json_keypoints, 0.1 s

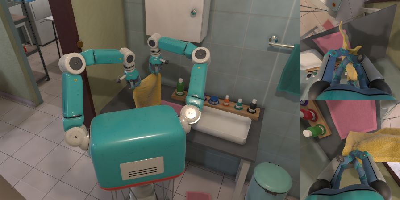R 485 -203 282, 2 -4 -100, 22 98 -4, 0, tips 0 4 120, 8 0 122, 0 12 119, -9 0 118. L 370 -41 281, 16 -13 -98, 20 97 -10, 0, tips 0 -1 120, 13 0 121, 0 -8 117, -7 0 121. Base. Camera -780 70 1020, 79 -14 -59, -20 -98 -3
{"right": {"points": [481.7, -198.1, 401.6, 482.5, -213.1, 282.1, 486.8, -193.6, 281.4], "thumb": [0.0, 4.3, 119.7], "index": [8.0, 0.0, 122.0], "middle": [0.0, 11.8, 118.6], "ring": [-8.5, 0.0, 118.2]}, "left": {"points": [351.4, -25.5, 398.6, 372.3, -31.2, 280.2, 368.3, -50.7, 282.1], "thumb": [0.0, -1.4, 120.4], "index": [12.9, 0.0, 121.3], "middle": [0.0, -8.5, 117.3], "ring": [-7.5, 0.0, 121.4]}, "base": [0.0, 0.0, 0.000]}

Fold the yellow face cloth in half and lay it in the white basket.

{"right": {"points": [481.1, -199.0, 401.1, 481.9, -214.2, 281.6, 486.4, -194.3, 280.9], "thumb": [0.0, 18.7, 107.7], "index": [-21.0, 0.0, 99.6], "middle": [0.0, -8.1, 105.7], "ring": [9.3, 0.0, 105.2]}, "left": {"points": [351.6, -26.4, 398.6, 372.5, -32.2, 280.2, 368.4, -51.7, 282.1], "thumb": [0.0, -18.8, 106.5], "index": [-14.5, 0.0, 101.5], "middle": [0.0, 7.8, 107.0], "ring": [20.0, 0.0, 99.7]}, "base": [-28.7, 5.4, -0.104]}
